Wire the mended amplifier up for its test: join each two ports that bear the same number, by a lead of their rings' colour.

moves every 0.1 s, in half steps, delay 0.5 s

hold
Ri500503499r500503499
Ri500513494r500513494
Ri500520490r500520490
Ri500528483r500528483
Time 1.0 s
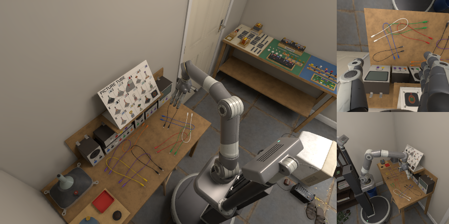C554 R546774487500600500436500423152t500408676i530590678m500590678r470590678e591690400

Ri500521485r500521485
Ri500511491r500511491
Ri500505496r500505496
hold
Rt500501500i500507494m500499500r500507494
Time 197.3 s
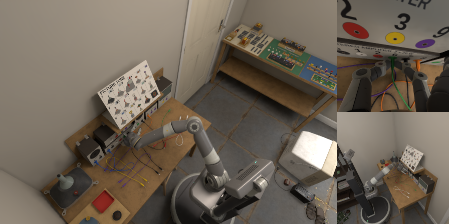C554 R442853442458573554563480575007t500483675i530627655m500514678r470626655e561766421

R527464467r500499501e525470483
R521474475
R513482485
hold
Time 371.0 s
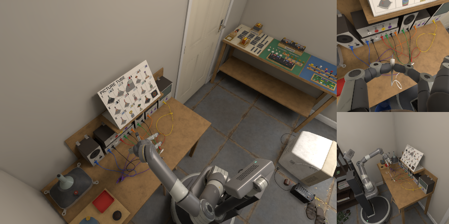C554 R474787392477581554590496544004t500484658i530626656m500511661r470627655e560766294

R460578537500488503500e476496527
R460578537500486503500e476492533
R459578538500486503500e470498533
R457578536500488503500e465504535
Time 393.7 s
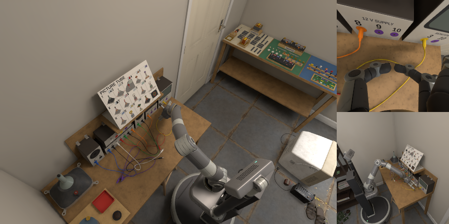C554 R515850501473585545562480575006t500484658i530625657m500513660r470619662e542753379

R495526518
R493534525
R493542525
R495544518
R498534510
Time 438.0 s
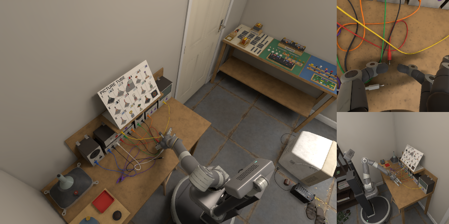C554 R512858438467582548571488569021t500477658i530625657m500521660r470622659e559743329

R478502491
R471500492
R474500505
R482502519t500498501
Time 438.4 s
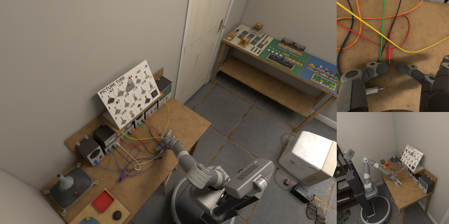C554 R512863439467581548571488569020t500477658i530625657m500521660r470622659e556744332

R491504522
R497506514
R498506507
hold
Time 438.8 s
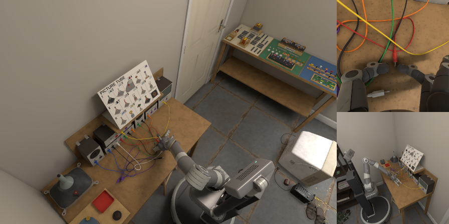C554 R507863437467582548571488569019t500478657i530625657m500521660r470622659e555745331

hold
Rt500499502
hold
R500504506
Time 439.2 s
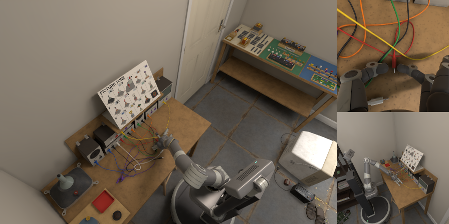C554 R506864440467582547571489569020t500477657i530625657m500521660r470622659e552746333

R500502506t500499503
R502502509
R502502511
R502506509t500499502
R501508504
hold
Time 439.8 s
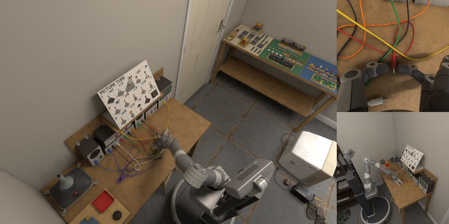C554 R506864441467582547571489570020t500477657i530625657m500521660r470622659e552746334

hold
Rt500505500m500495500r500503497
hold
Rm500495500
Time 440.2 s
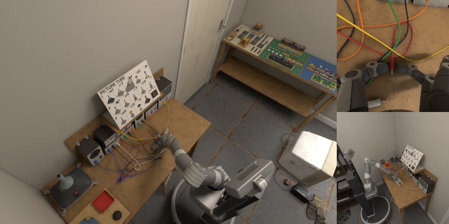C554 R506863442467582547571489569021t500476658i530625657m500521660r470622659e551746335

Rt500504500m500495500r500503497
Rm500495500
Rt500503500m500495500
Rt500504500m500495500
Rm500495500
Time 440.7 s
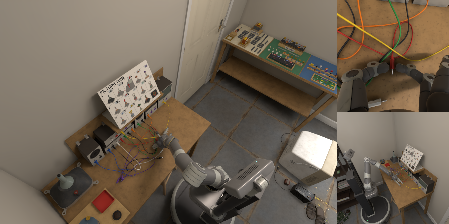C554 R506864442466582547571489569014t500479658i530625657m500517660r470622660e551746335

Rt500499500m500499499
Rt500503499i500498501m500494497r500502498
Rt500504499i500497503m500493496r500501499
Rt500505499i500497503m500492496r500499500
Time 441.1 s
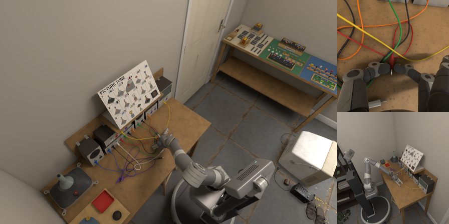C554 R506864442467582547571489569006t500481657i530625657m500511660r470621660e551747335

Rt500505498i500494505
Rt500506498i500497503m500491495r500499500
Rm500490495
Ri500508493r500506494
Rr500511490
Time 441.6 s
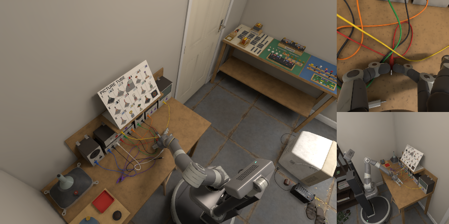C554 R506864442467582547571489569005t500482657i530623658m500510660r470621660e551747334

Ri500508493r500513488
Rr500512488
Rr500502498
Rr500496504
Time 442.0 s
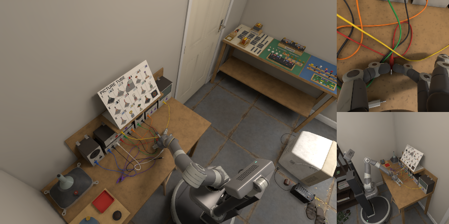C554 R506864442467582548571488569004t500482657i530617664m500509660r470618663e551747334

Rr500495504
Rm500490494
Rr500499501
Rr500496504
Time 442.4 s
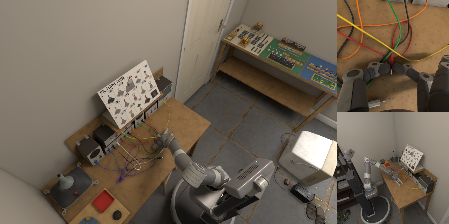C554 R506864442467582548571489569004t500482657i530625657m500509661r470628653e551747334

hold
hold
R506500497
R512494495501498499500
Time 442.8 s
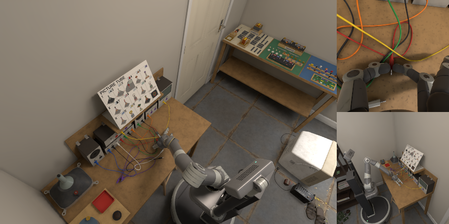C554 R506864442467582547571489569004t500482657i530626656m500509661r470623659e551747334

R527486491503492500500
R546480491501484501500r500504496
R558480493500478500500
R564484496499474499500e581450547
